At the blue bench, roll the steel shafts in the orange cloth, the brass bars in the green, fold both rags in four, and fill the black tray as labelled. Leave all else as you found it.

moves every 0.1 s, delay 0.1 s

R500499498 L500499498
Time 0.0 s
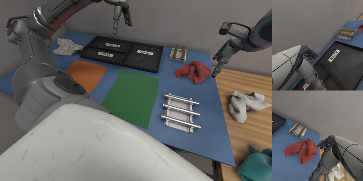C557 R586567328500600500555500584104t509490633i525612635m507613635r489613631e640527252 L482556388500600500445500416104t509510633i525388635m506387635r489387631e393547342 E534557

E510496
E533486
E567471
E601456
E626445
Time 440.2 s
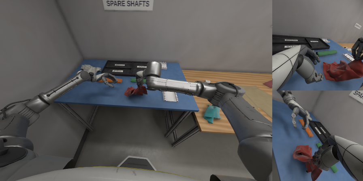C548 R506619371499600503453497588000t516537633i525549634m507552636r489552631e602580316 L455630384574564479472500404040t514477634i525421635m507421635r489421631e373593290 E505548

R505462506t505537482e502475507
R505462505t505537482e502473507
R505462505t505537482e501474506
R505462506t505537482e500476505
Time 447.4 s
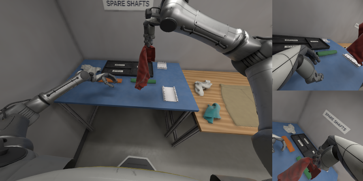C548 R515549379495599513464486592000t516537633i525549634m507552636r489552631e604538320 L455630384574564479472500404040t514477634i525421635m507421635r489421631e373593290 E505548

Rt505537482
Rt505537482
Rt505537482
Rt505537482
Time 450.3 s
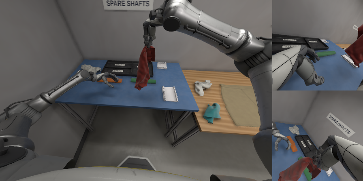C548 R515550379493599512453486587000t516537633i525549634m507552636r489552631e606539319 L456629385576561476470500405059t512487634i525411635m507411635r489411631e374594291 E505548

R502504498500488500500t505537482 L505496502498502496500
R501504497500488501500t505537482 L506496501499502496500
R501504497500488501500t505537482 L506496501499502496500
R502503497500488500500t505537482 L506496501499501497500
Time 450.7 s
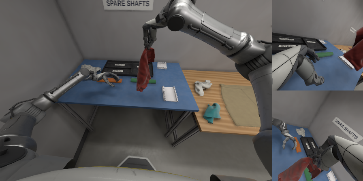C548 R515553378491599510438486577000t516538633i525549634m507552636r489552631e609542318 L458627386579555472467500406059t512487634i525411635m507411635r489411631e377596293 E505548

R502503498500487500500t505537482 L505496502498501497500
R501503498500487500500t505537482 L505497502498502496500
R501504498500488501500t505537482 L506497502498502496500
R501504498500488501500t505537482 L506497501499502496500
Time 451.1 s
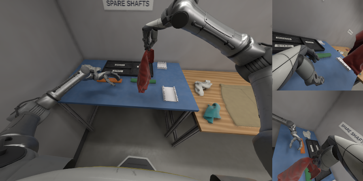C548 R515554378490599509425486565000t517538633i525549634m507552636r489552631e610544317 L460626387581550469465499406059t512487634i525411635m507411635r489411631e380598296 E505548

R502504498500488500500t505537482 L505496501499502496500
R501503498500488500500t505537482 L506496501499502496500
R501504498500488500500t505537482 L506497502498502497500
R501504498500487500500t505537482 L505497502498502497500
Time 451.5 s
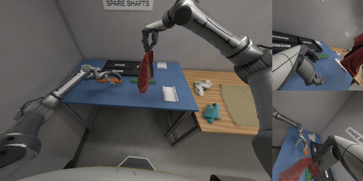C548 R515556378488599507415486551000t517538633i525549634m507552636r489552631e609546318 L462625388582545466462499408059t512487634i525411635m507411635r489411631e383599298 E505548

R501504498500487500500t505537482 L505497502499502496500
R501503497500488501500t505537482 L506496501499501496500
R501503497500488501500t505537482 L506496501499501496500
R501504497500488500500t505537482 L506497501498502496500
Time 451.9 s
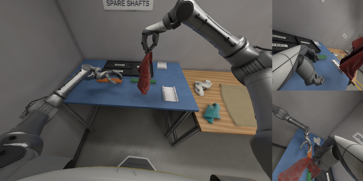C548 R515558377487599505407486535000t517538633i525549634m507552636r489552631e608548318 L464624389584540463460500408059t512487634i525411635m507411635r489411631e386600300 E505548

R501504498500488500500t505537482 L505497501498502496500
R501504498500489500500t505537482 L505496502499502497500
R501503498500489500500t505536481 L505497501499502497500
R501502498500490500500t505536481 L505497500499501497500
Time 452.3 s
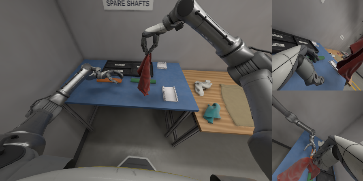C548 R515560377486599503403486519000t517538633i525549634m507552636r489552631e606550319 L466623390585535460457500410059t512487634i525411635m507411635r489411631e390601302 E505548

R501501498500492500500t505537482 L504497500499501498500
R501501498500494500500t505536482 L503498500499501498500
R500501498500495500500t504536482 L502498500
R501501498500496500500t504536482 L502498499
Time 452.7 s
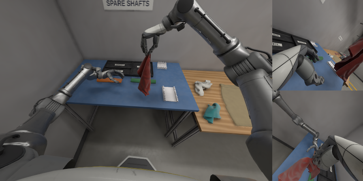C548 R515561377486599501402486510000t517538633i525549634m507552636r489552631e604550320 L467623390585532458456500410059t512487634i525411635m507411635r489411631e391602303 E505548

R501500498t505536482 L502498499500500499500
Rt505536482
Rt505536482
Rt504536482
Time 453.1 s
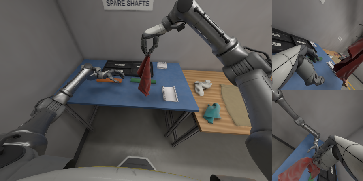C548 R515562377486599501401486508000t517538633i525549634m507552636r489552631e603550320 L468622390586531458456500410059t512487634i525411635m507411635r489411631e392602303 E505548

Rt504536482
Rt505536482 Lt500501500r500499500
Rt505536482 L503498497i500499500m500499500
Rt505536482 L507498494500499500500e499499500
Rt504536482 L514499490500497499500
Rt504536482 L520499487500495499500
Rt505536482 L525499483499494498500
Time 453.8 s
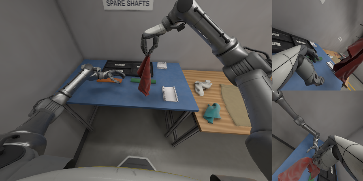C548 R515562377486599501401486508000t517538633i525549634m507552636r489552631e603550320 L471622388587530460458500409061t512488634i525410635m507410635r489410631e390603300 E505548

Rt505536482 L529499481499493498500
Rt504536482 L532500479499493498500
Rt504536482 L532499479499493497500
Rt504536482 L531499480499493497500e496502494
